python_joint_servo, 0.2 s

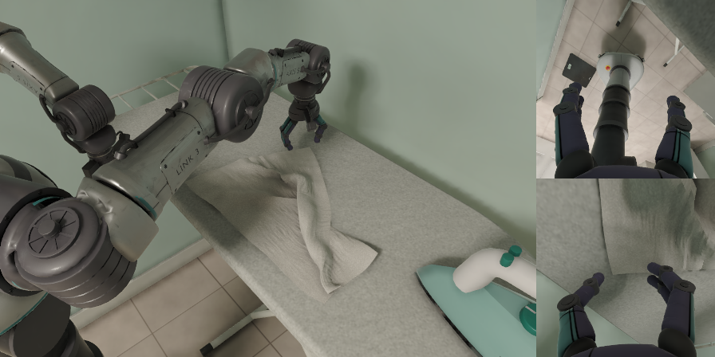R joints 106 11 -4 32 5 -70 -137, 477 -271 918, 6 5 -100, -55 84 1, 45, tips 0 -28 96, 8 27 97, -8 28 97. L joints 117 3 69 114 109 63 11, 224 -29 927, 0 0 -100, 0 -100 0, 83, tips 0 50 96, 8 -49 97, -8 -49 97. Torso joints 309. Camera -152 -463 1404, 69 30 -66, 35 -94 -6
right.servo_j([1.842, 0.198, -0.074, 0.559, 0.087, -1.229, -2.387])
right.gripper.move(0.045)
right.move_thumb(0.000, -0.028, 0.096)
right.move_index(0.008, 0.027, 0.097)
right.move_middle(-0.008, 0.028, 0.097)
left.servo_j([2.038, 0.054, 1.211, 1.989, 1.904, 1.105, 0.197])
left.gripper.move(0.083)
left.move_thumb(0.000, 0.050, 0.096)
left.move_index(0.008, -0.049, 0.097)
left.move_middle(-0.008, -0.049, 0.097)
torso.move(0.309)

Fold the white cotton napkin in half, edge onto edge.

right.servo_j([1.797, 0.201, -0.063, 0.543, 0.085, -1.203, -2.415])
right.move_index(0.008, 0.028, 0.097)
